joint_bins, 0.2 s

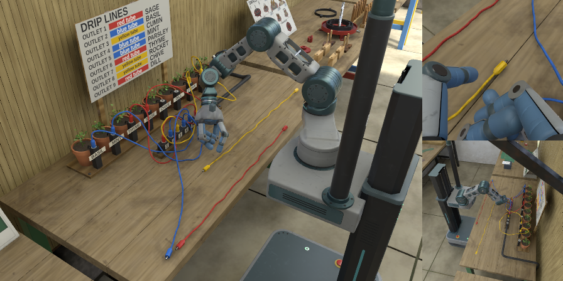R joints 66 -70 49 94 -55 45 47, 430 82 48, -37 56 -75, 91 5 -41, 17, tips 0 -41 157, -17 0 122, 0 -5 144, 23 0 94. Torso joints 550. Base. Camera -217 1057 916, 45 -68 -58, -84 -54 -1

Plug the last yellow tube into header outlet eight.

126 123 129 131 133 118 131 23 128 128 128 128 128 128 128 128 128 128 128 128 128 128 128 128
